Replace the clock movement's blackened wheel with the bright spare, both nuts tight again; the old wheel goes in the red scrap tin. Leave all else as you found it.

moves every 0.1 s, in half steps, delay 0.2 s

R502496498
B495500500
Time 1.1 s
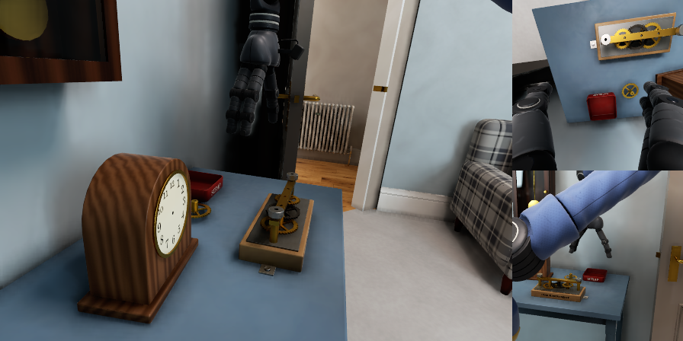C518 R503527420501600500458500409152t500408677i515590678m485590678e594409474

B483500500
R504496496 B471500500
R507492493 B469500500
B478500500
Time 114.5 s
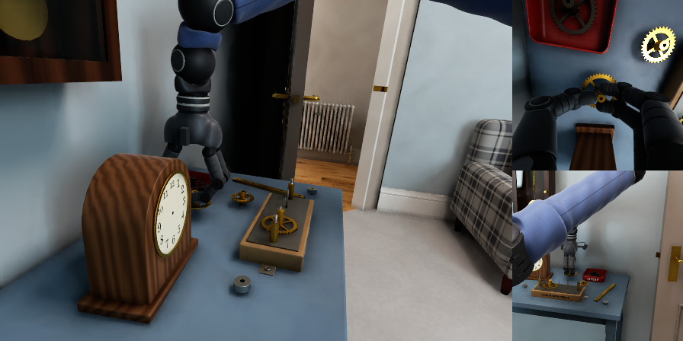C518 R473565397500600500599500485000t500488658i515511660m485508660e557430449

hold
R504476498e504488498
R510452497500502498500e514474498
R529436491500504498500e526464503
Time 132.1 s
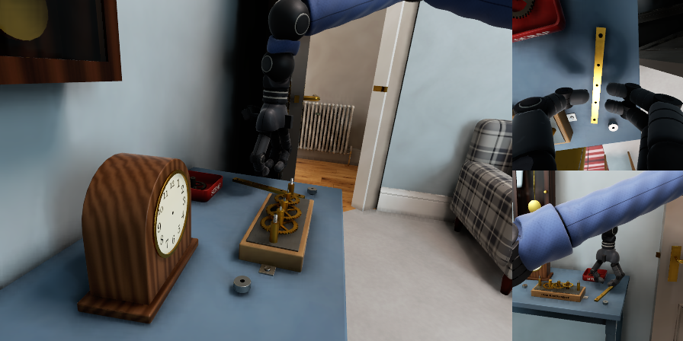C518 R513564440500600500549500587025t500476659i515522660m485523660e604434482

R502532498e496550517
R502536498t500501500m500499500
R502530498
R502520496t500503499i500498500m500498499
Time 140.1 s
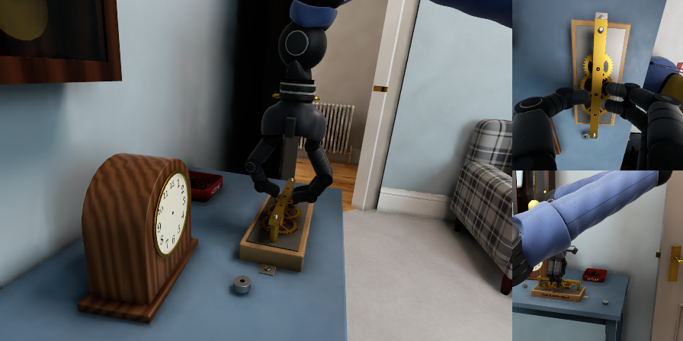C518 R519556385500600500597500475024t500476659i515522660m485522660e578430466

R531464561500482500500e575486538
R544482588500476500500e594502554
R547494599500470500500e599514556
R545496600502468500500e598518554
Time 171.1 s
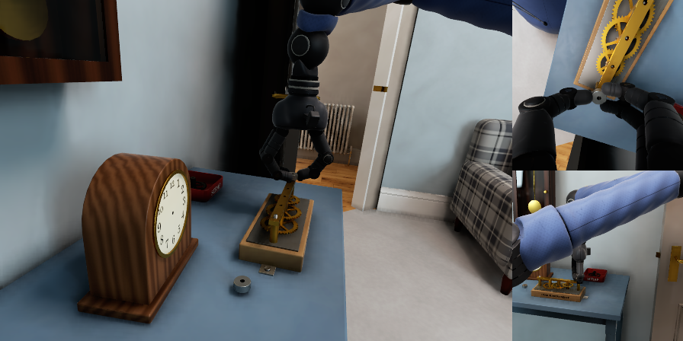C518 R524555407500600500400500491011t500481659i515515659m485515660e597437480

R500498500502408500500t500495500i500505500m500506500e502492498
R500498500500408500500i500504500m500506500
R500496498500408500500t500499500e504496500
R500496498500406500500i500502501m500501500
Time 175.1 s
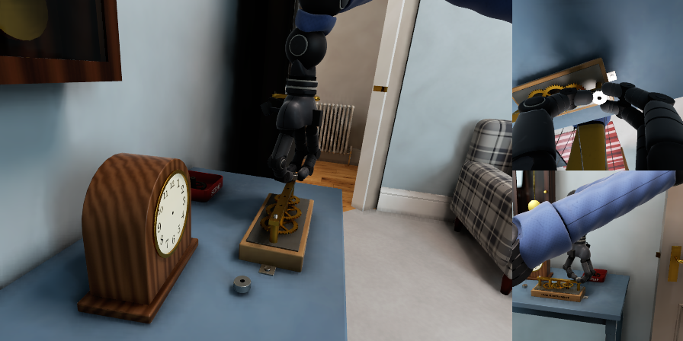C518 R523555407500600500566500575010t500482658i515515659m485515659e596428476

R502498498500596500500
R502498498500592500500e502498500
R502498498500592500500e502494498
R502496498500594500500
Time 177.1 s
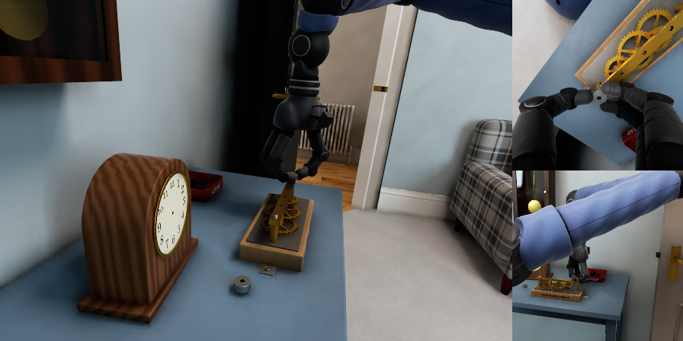C518 R524555407500600500407500464010t500482658i515514660m485515660e597437480

R500496496500476500500t500498500i500502500m500502500e503468490
R500498498500436500500t500497500i500503500m500503500e503474490
R500498498500416500500t500496500i500504500m500504500
R500498500500410500500t500495500i500506500m500506500e506494499
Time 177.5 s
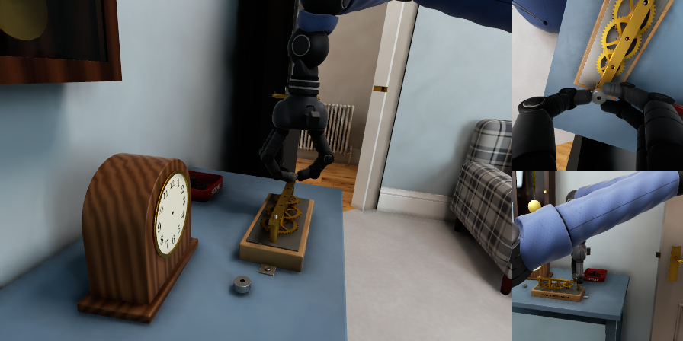C518 R524555407500600500401500484013t500480659i515516660m485516660e597433479

R500496500500406500500m500505500
R500496498502404500500t500499500m500503500
R500498498502406500500t500501500e500492496
R500498498500408500500
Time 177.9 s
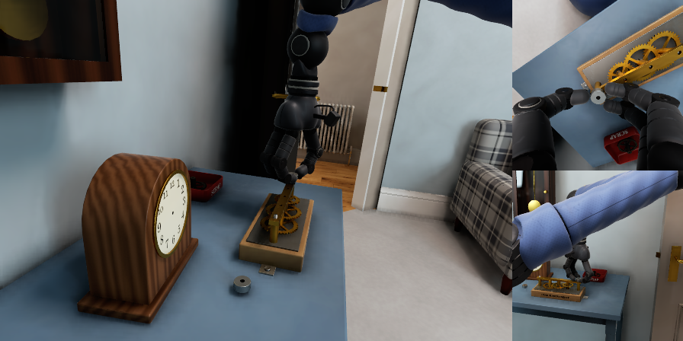C518 R524555407500600500433500426024t500475659i515521660m485522660e597430477

R500496498500410500500e503510506
R500496498502410500500
R500498498502410500500
R500498496502406500500e500494496
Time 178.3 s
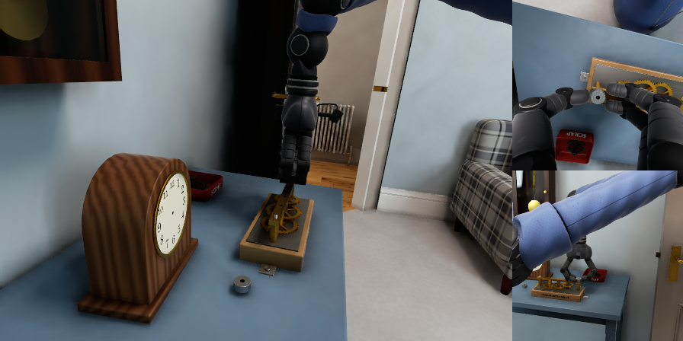C518 R524555407500600500498500400024t500476659i515522660m485523660e597430477

R500498496500406500500
R500496496500408500500e502492496
R500496498502406500500
R500496496502404500500e497488494
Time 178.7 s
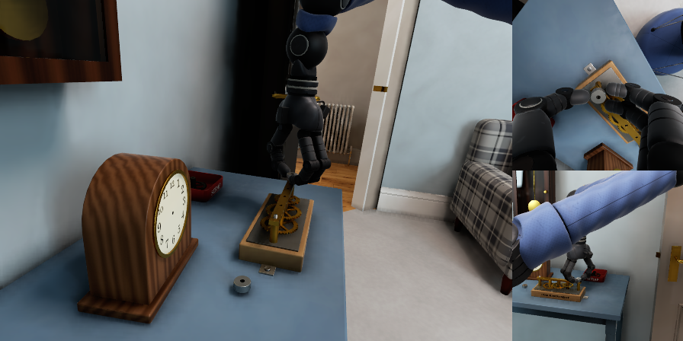C518 R524555407500600500563500422024t500476659i515522660m485523660e597429476

R500498496500406500500
R500498496500408500500e502492496
R502498496500406500500
R502496496502406500500e499490494
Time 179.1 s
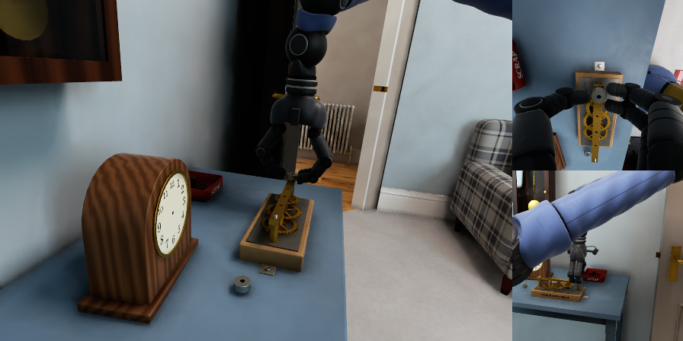C518 R523555407500600500598500482024t500476659i515522660m485523660e596426475

R502498496502406500500
R502498496500406500500e502490496
R502498496500406500500
R504496498500406500500
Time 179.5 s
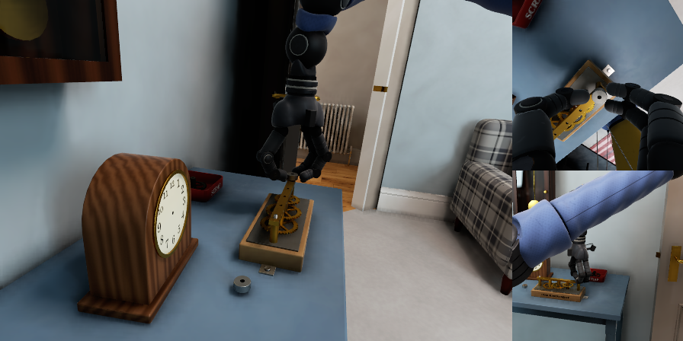C518 R523555407500600500586500551024t500476659i515522660m485523660e596423473

R504496498500406500500e501494494
R502496498502406500500
R502496496502406500500e499488494
R504498498500406500500t500504500i500497500m500496500
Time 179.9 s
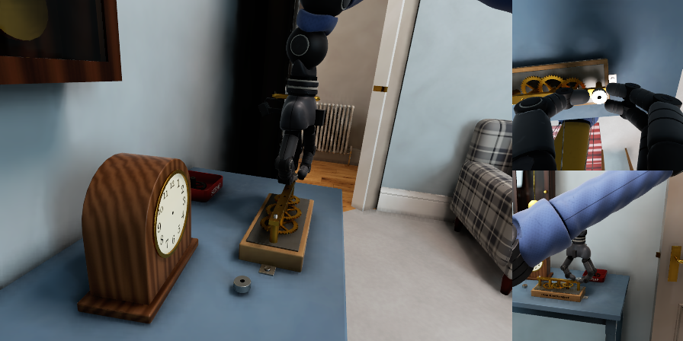C518 R524555407500600500532500595024t500476659i515522660m485523660e596420472

R502500500500406500500t500505500i500495500m500495500e504492496
R502500500500408500500t500505500i500495500m500495500
R502498498500432500500t500504500i500495500m500495500
R502498498500468500500t500498500i500495500m500500499
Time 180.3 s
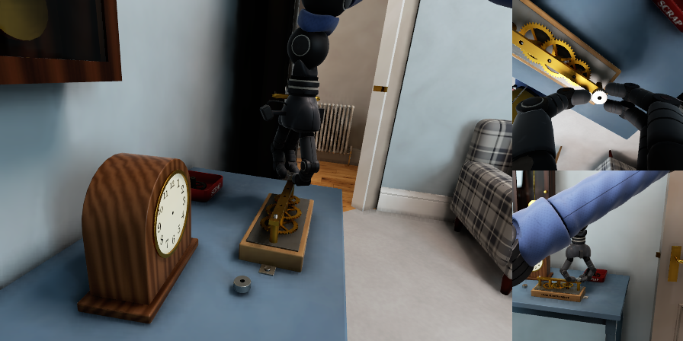C518 R524556407500600500461500592019t500479659i515520660m485520660e596417470

Ri500495500
Rt500501498i500499499m500498499
Rt500506497i500498498m500495498
R502496496502518500500t500505498m500495499e500524514
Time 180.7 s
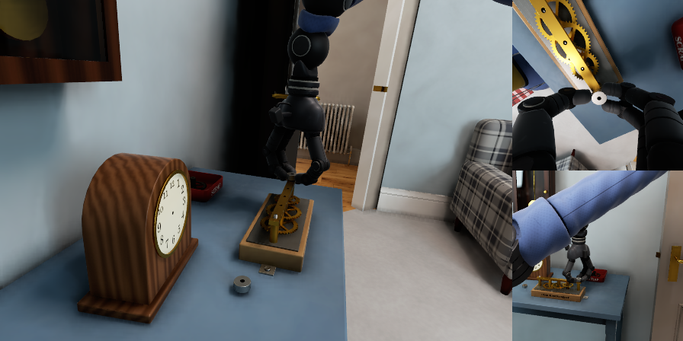C518 R524556407500600500435500576015t500479659i515515661m485518660e596417470

R502496496502544500500t500504498e501540524
R502496496500562500500t500504498i500497498m500495498
R500496496500566500500t500505497i500496498m500494497
R500496496500566500500m500493497
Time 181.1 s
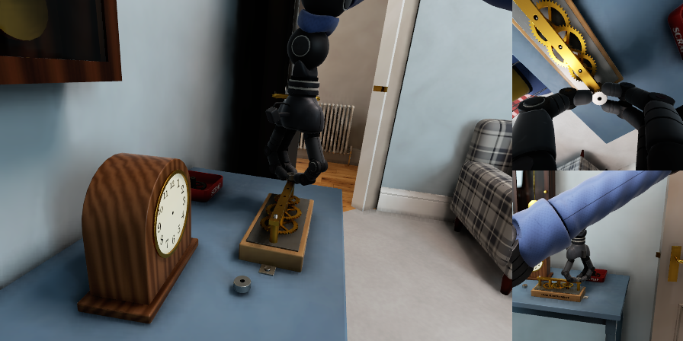C518 R524556406500600500447500585013t500481658i515515660m485517660e596421472

R500496496500566500500t500506497i500496498e501510508
R500496496500566502500
R502496496500568502500t500506497m500492496
R504496498500568500500t500506496m500490495e503512508
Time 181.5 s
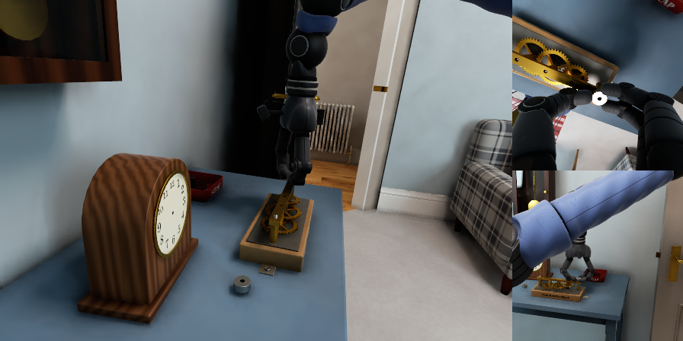C518 R524556406500600500494500600012t500481658i515514659m485517660e596424473

R504496498500566500500t500506497i500497498
R504496496500566500500t500508497i500496499m500488495
R504496496500566502500e505510506
R504496496500550502500
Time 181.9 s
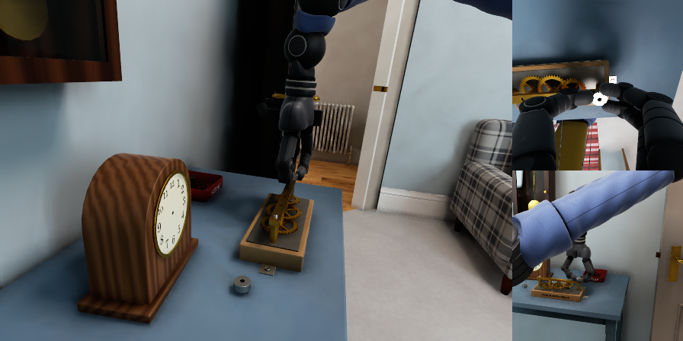C518 R523556407500600500543500590010t500483657i515512659m485518660e595425474

hold
R505498493500506500500
hold
R502498498
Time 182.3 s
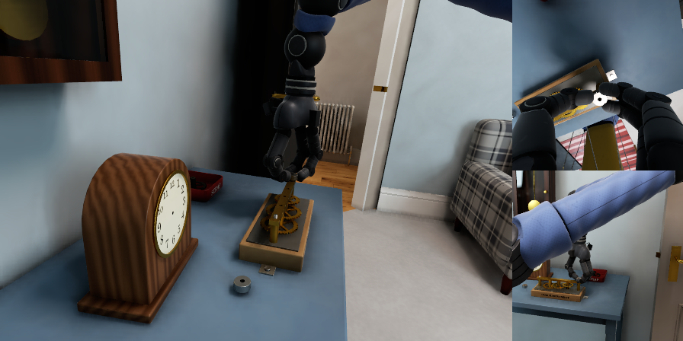C518 R523556407500600500571500571009t500483658i515511659m485518660e596427475

hold
Rm500487493
hold
hold
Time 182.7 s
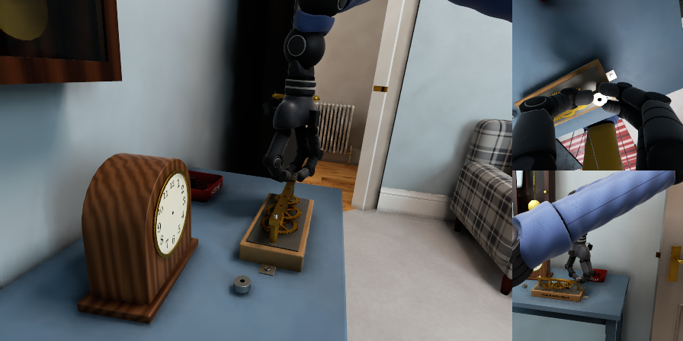C518 R523556407500600500571500571009t500483658i515511659m485518660e596427475

R500498498500500500500
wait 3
Rt500505498i500499500m500491496
Rt500501499m500498499
Rt500499500i500501500m500501500
R502498498t500498500i500503500m500502500
Rt500497500i500504500m500503500
Rt500495500i500508500m500505500
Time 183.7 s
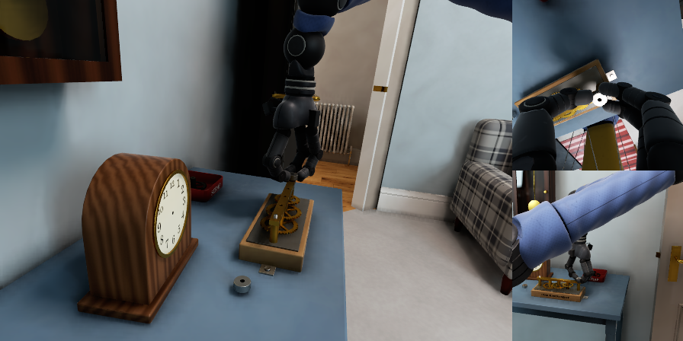C518 R523556407500600500570500571011t500482658i515511659m485519661e596427475

Rt500491501i500513500m500508499
Rt500495500m500505499
Ri500507501m500501500
Ri500502501
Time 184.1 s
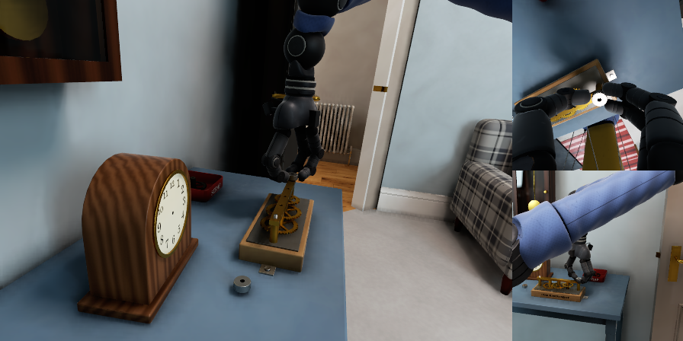C518 R523556407500600500571500571022t500476658i515518659m485524660e596427475

R502490496t500499500i500501500m500500501
R503468494i500501500m500501500
R500454478502504500500
R486464443502516500500t500499500
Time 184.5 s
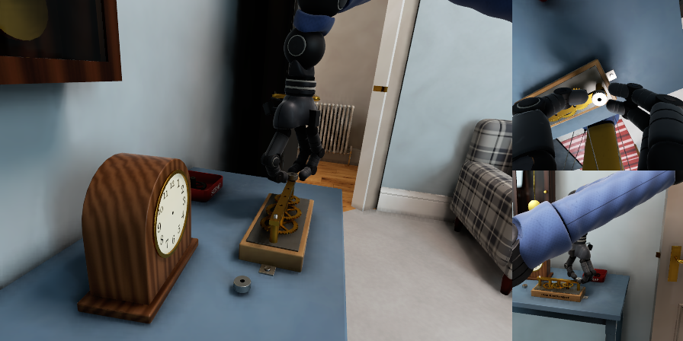C518 R523555407500600500571500571029t500474658i515525660m485525660e596427475

R470482411500528500500e433484455
R464494395500538500500e415490445
R464496395500542500500e415496443
R464498395498542500500e419504444
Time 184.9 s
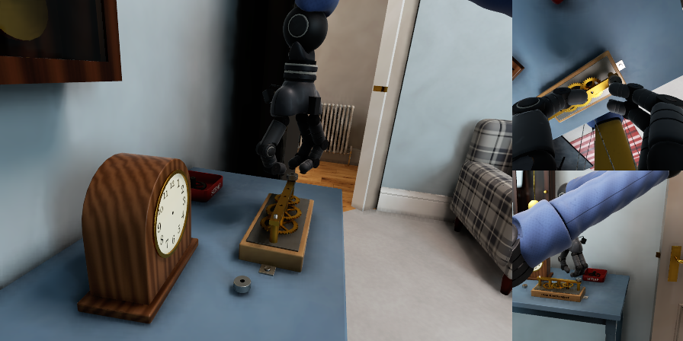C518 R520549396500600500578500562031t500473658i515526660m485526660e589422469

R464498395498544502500e421506440
R467498397500544502500e423508438
R466500395500544500500e423512436
R464506395498544500500e424516434
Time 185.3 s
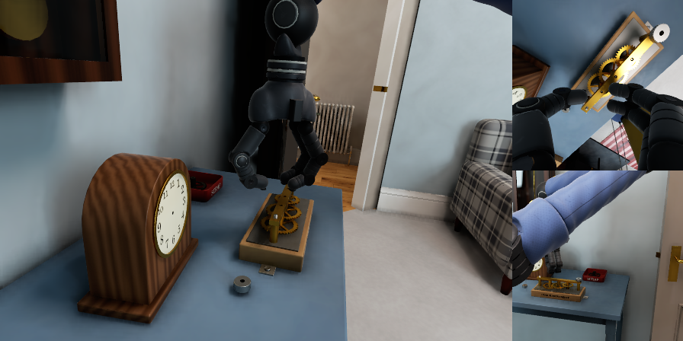C518 R511548374500600501594500533031t500473658i515526660m485526660e570420455

R467520403498544502500e429526437
R473544418498540502500e432544447
R479560440498534502500e441556460
R490560467498522500500e460552480
